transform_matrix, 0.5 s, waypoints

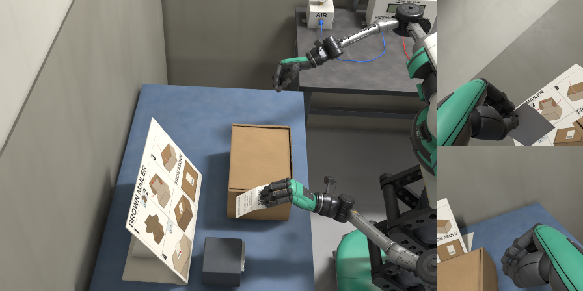R 535 -244 229, 38 68 -63, 87 -49 0, 0, tips 14 43 123, 21 53 125, 4 50 125, -12 51 122, -27 53 109. L 573 214 209, 92 2 -39, -39 3 -92, 0, tips 15 -43 124, 21 -54 125, 4 -53 126, -12 -48 121, -28 -50 109. Base. Camera 641 1223 1433, 5 -70 -71, -100 -7 1
right matrix: 0.310 0.871 0.381 0.535 0.543 -0.491 0.681 -0.244 0.780 -0.005 -0.625 0.229; gripper: 0.000; thumb: 0.014 0.043 0.123; index: 0.021 0.053 0.125; middle: 0.004 0.050 0.125; ring: -0.012 0.051 0.122; little: -0.027 0.053 0.109
left matrix: 0.007 -0.393 0.920 0.573 -0.999 0.034 0.022 0.214 -0.040 -0.919 -0.392 0.209; gripper: 0.000; thumb: 0.015 -0.043 0.124; index: 0.021 -0.054 0.125; middle: 0.004 -0.053 0.126; ring: -0.012 -0.048 0.121; little: -0.028 -0.050 0.109
base: 0.000 0.000 0.000

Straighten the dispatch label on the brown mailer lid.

right matrix: 0.169 0.973 0.156 0.623 0.724 -0.230 0.651 -0.080 0.669 0.003 -0.743 0.216; thumb: 0.014 0.044 0.122; index: 0.022 0.051 0.125
left matrix: 0.004 -0.382 0.924 0.552 -0.999 0.043 0.022 0.026 -0.048 -0.923 -0.381 0.212; thumb: 0.017 -0.058 0.118; index: 0.021 -0.046 0.122; middle: 0.005 -0.047 0.123; ring: -0.012 -0.048 0.120
